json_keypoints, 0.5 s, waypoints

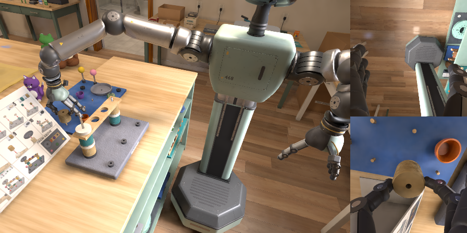R 369 -771 938, 1 0 -100, -32 95 -1, 43, tips 0 -31 145, 23 91 138, 0 30 146, -23 92 137. L 416 250 1092, 0 0 -100, 0 -100 0, 126, tips 0 76 145, 23 -74 147, 0 -74 147, -23 -74 147. Base. Camera 980 -33 1611, -75 -22 -63, -33 94 7
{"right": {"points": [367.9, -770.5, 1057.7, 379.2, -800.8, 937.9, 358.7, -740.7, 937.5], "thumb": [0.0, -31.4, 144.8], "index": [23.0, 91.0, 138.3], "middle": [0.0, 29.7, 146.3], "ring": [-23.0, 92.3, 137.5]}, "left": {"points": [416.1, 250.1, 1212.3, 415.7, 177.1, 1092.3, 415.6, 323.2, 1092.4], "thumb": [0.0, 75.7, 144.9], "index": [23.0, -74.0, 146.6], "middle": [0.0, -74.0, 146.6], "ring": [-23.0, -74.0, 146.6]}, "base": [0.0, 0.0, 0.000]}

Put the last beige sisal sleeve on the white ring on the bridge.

{"right": {"points": [364.3, -730.3, 1137.7, 364.8, -754.0, 1017.6, 365.7, -705.4, 1017.8], "thumb": [0.0, -20.3, 142.8], "index": [23.0, 81.2, 144.0], "middle": [0.0, 13.0, 142.4], "ring": [-23.0, 79.7, 144.5]}, "left": {"points": [415.4, 250.6, 1212.5, 415.3, 177.5, 1092.5, 415.2, 323.6, 1092.5]}, "base": [0.6, 0.0, 0.000]}
